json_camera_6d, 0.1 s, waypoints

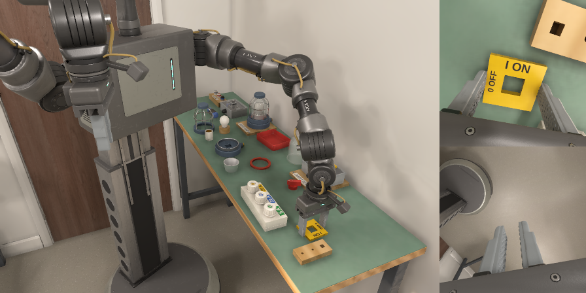R -212 -11 617, 2 86 50, 12 50 -86, 17. L 279 244 1006, 2 87 50, -90 23 -37, 65. Base. Camera 1585, -2 -87 -50
{"right": {"position": [-0.212, -0.011, 0.617], "rotation": [0.992, -0.079, 0.094, 0.121, 0.496, -0.860], "gripper": 0.017}, "left": {"position": [0.279, 0.244, 1.006], "rotation": [0.431, 0.442, -0.787, -0.902, 0.229, -0.365], "gripper": 0.065}, "base": [0.000, 0.000, 0.000]}

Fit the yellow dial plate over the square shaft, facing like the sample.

{"right": {"position": [-0.212, -0.012, 0.617], "rotation": [0.994, -0.073, 0.084, 0.109, 0.497, -0.861], "gripper": 0.017}, "left": {"position": [0.282, 0.195, 0.984], "rotation": [0.423, 0.446, -0.789, -0.906, 0.229, -0.356], "gripper": 0.059}, "base": [0.000, 0.000, -0.001]}
